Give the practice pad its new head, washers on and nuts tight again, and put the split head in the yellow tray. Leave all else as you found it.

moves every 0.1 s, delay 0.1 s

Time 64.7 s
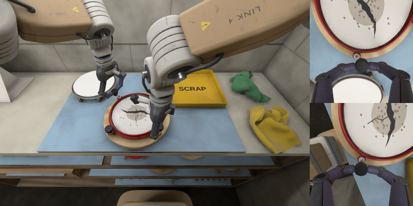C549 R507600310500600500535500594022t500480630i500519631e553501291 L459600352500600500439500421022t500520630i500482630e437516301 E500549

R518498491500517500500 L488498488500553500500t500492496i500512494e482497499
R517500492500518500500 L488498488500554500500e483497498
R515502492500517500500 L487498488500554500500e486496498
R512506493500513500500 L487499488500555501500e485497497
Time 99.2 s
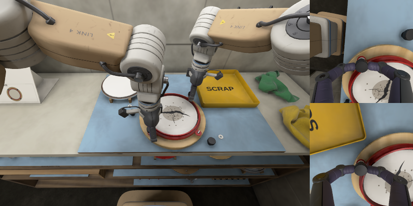C549 R543606354500600499470499405021t500480630i500518630e563522302 L499606311500600500479500598021t500520629i500482630e450516299 E500549

R499498497501439500500e497503500 L500499499500439500500e500503501
R499499497500439500500e497502500 L500499499500439500500e502500500
R499499497500440500500e496501500 L500499499500440500500e501501500
R499499497500439500500e497502500 L500499499500439500500e500502501
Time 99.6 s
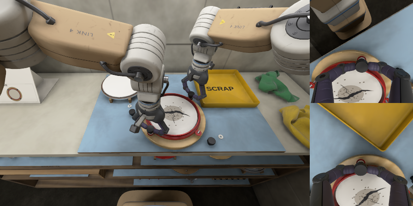C549 R543606354500600499564500423021t500480630i500518630e562522302 L499606311500600500406500535022t500520629i500482630e450516299 E500549

R499499497501439500500e497504500 L500499499500439500500e500501500
R499499497501440500500e498504501 L499499499500440500500e501502500
R499499497500439500500 L499499499500439500500e500500500
R499499497500443500500 L499499499500444500500
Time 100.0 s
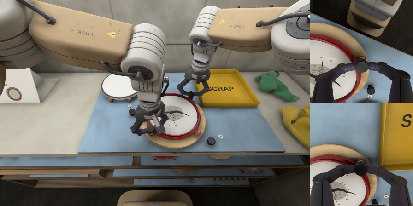C549 R543606354500600500600500502021t500480630i500518630e562522302 L499606311500600500414500448021t500520629i500482630e450516299 E500549

R499499496500463500500 L499499499501464500500
hold
L499499498500498499500
hold
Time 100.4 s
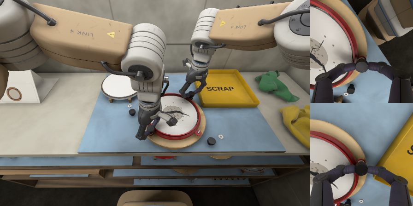C549 R543606354501600500590499544022t500480630i500518630e562519301 L499606311500600500444500417021t500520629i500482630e450517300 E500549

L499499499500500500500
hold
hold
R500499497500503500500t500505497i500491496 L499499498500503500500t500495498i500509495
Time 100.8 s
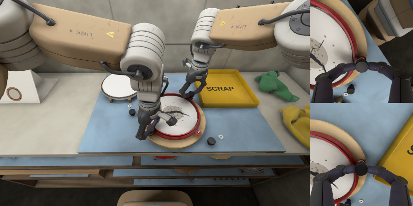C549 R543606354501600500590499544022t500480630i500518630e562519301 L499606311500600500444500417021t500520629i500482630e449517300 E500549

R499499498500508500500t500502499i500497499 L499499498500508500500t500498500i500503499
R499499498500516501500t500499500i500501500 L499499498500516500500t500501500i500499500
R500499497500526501500t500497500i500503500 L500499498500525500500t500504500i500497500e503493497
R500499498500541500500t500496500i500503500 L500500499500540500500t500504500i500497500
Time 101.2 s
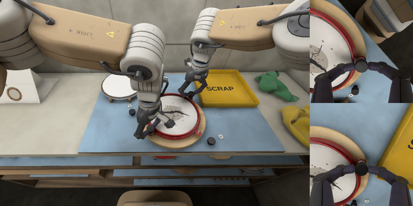C549 R543606355500600500596500529024t500479630i500520630e562520302 L499606311500600500431500428024t500521630i500480631e449517300 E500549

R500499498500553500500e491518502 L499499499500553500500
R500499497500558500500t500499500 L499499499500558500500i500498500
R501499496499560499500i500501500e492509501 L500498499500560500500
R500499496499560499500e493504500 L500499498500560500500
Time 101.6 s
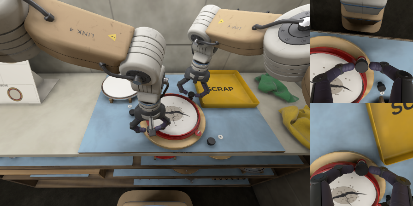C549 R543606355499600500588501453030t500476630i500522630e561525303 L499606311500600500400500497030t500524630i500478631e451513298 E500549

R500498497500559500500e497504500 L499498498500559500500t500499500
R499498497501560500500e497505499 L499498499500560499500
R500500497500559499500e495504501 L499499499500559499500
R500500497500559500500e497503500 L499499499500559500500
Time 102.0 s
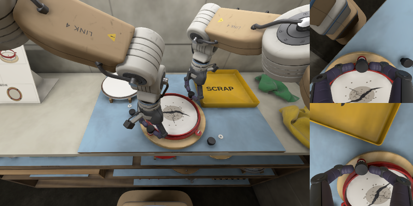C549 R542606354500600500519500402030t500476630i500523630e561526303 L499606311500600500435500576030t500524630i500477631e453507295 E500549

R500498497500559500500e497502500 L499498498500559500500e503497497
R500498497500560500500e497501500 L500498499500560500500e500502500
R500499498500560500500e497502500 L499500499500559500500e499504502
R500498498500559500500e497502500 L499499499500559500500e500502502
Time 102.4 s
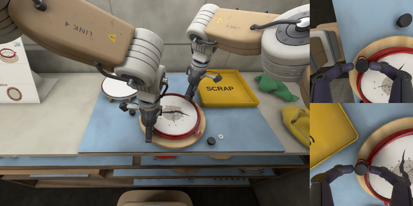C549 R542606355500600500436500423030t500476630i500523630e560526303 L499606311500600500517500599030t500524630i500477631e454505293 E500549

R500499497500560500500e497503500 L499499499500560500500e500501501
R499499497500560500500e497503500 L499498499500561500500e499502501
R500499497500561500500e496503499 L499498499500561499500
R500499497500559500500e497502500 L500499499500559499500e501499499
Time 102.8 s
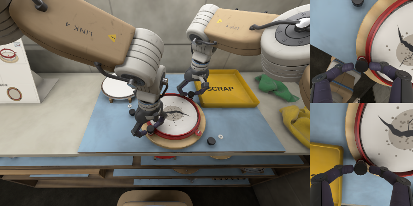C549 R542606355500600500400500500030t500476630i500523630e560525303 L498606311500600499587501549030t500524630i500477631e454505293 E500549

R500499497500560500500e498502500 L500499499501560500500e500503502
R501499498500560500500e498503500 L500499499501559500500e499504503
R501499498500560500500e497503501 L499499500500559500500
R500498497500560500500e498502500 L499499499500561500500e500501501
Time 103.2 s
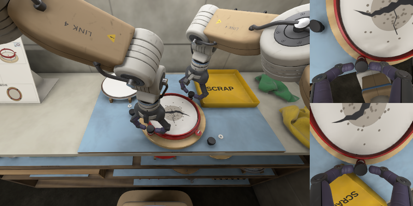C549 R542606355500600500428500570030t500476630i500523630e560525303 L498606311500600500597500475030t500524630i500477631e454505293 E500549

R500498497500559500500e498504500 L499498499500560500500e498504504
R500499498500561500500e496505500 L500499499500560500500
R500499497500556500500 L500499499500556500500
R501498497501535500500 L499498499500535500500
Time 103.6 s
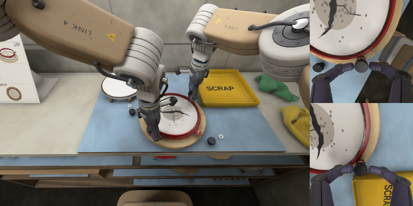C549 R543605355500600500510500600030t500476630i500523630e559526302 L499605311500600500541500409030t500524630i500477631e454504293 E500549

R501498497 L500498499500513500500
R500500496500502500500 L500499499500502500500
hold
R500499497 L499499499
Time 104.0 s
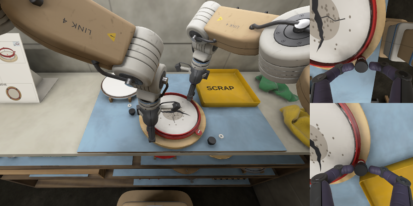C549 R542605355500600500540500592030t500476630i500523630e559526303 L499605311500600500510500401030t500524630i500477631e455502291 E500549

Rt500505500i500495500 Lt500495500i500505500
R500498497500499500500 L499499499500499500500
R500498497500497500500t500504500i500495500 L500499499500497500500i500505500
R500498498500488500500t500499500i500499500 L500499499500488500500t500501500i500502499
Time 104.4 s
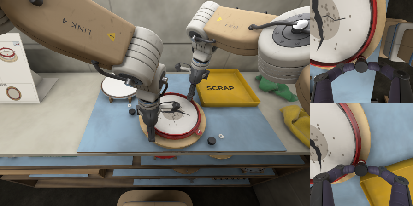C549 R542605355500600500539500592024t500479630i500520631e559526303 L499605311500600500511500401024t500520630i500480631e455502291 E500549

R500499498500476500500t500501498i500495497 L499499499500476500500t500498498i500506497
R500499497501460500500t500505497i500491495 L499499499500460500500t500495496i500511494
R501499497501447500500t500508496i500489494 L499499498500447500500t500493496i500511494
R501498497500441500500i500490496 L499498498501440500500t500492497i500512495
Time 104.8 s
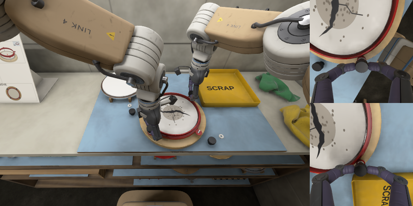C549 R542605355500600500496500600022t500479629i500518630e560524302 L499605311500600500553500415022t500520629i500482630e454504293 E500549

R501498497500440500500t500508497i500489496e498496498 L499498498501439500500
R501498497500440500500e498501500 L500498498500440500500
R501498498500440500500i500489495e498503501 L500498498500440500500
R501498498500438500500e497504501 L500498498500439500500
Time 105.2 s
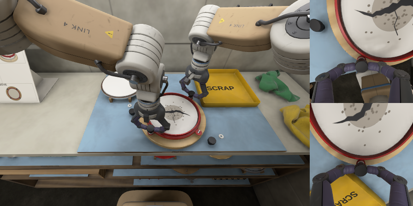C549 R542605354500600500419500559021t500480630i500517630e562521302 L499605311500600500599500489021t500520630i500482630e451509296 E500549

R501498498500440500500e497504501 L500498498500441500500
R500498499501441500500e497503500 L500499498500440500500
R500498499501440500500e496503500 L500499498500440500500e500509503
R500498499500440500500e496503500 L500498498500440500500e501505502
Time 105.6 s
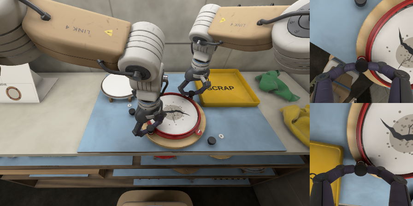C549 R542605354500600500403500474021t500480630i500518630e562521302 L498605311500600500571500571021t500520630i500482630e449514299 E500549

R500498498500440500500e495503500 L500498498500440500500e502502500
R499498498500439500500 L500499498500439500500e501501500
R499498498501439500500e496502500 L500499498500439500500e502499499
R499498498501440500500e495505501 L500498498500440500500e501500499
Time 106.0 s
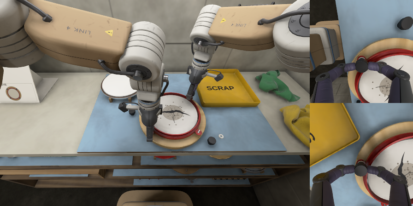C549 R543605354500600499459500409021t500480630i500518630e562520302 L499605310500600500491500600021t500520630i500482630e449515299 E500549

R498498498500438500500e495505500 L500498499500439500500e502500500
R498498498500439500500e494503500 L500498499500440500500e501501500
R498498498500440500500e495503500 L499498498500440500500e500502501
R498498497500439500500e496503500 L499498498500438500500e500500500
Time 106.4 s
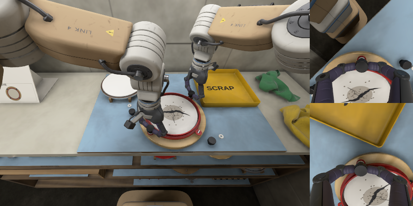C549 R543605354500600499546500411021t500480630i500518630e562521302 L499605310500600500417500555021t500520630i500482630e450515299 E500549

R498498497500439500500e496504500 L499498499500438500500e500502501
R498498497500439500500e497504501 L499498499500439500500e500499500
R498498497500439500500e497504501 L499498499500439500500e500501501
R498498497500439500500 L499499498500439500500e499502501
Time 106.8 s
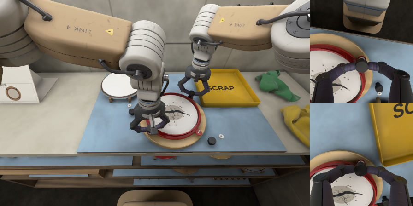C549 R543605354500600500595500469021t500480630i500518630e562521301 L499604310500600499402500479021t500520630i500482631e450515299 E500549

R499498496500444500500 L499499498501444500500
R499498496500465500500 L499498499501465500500
R500498496500486501500
hold
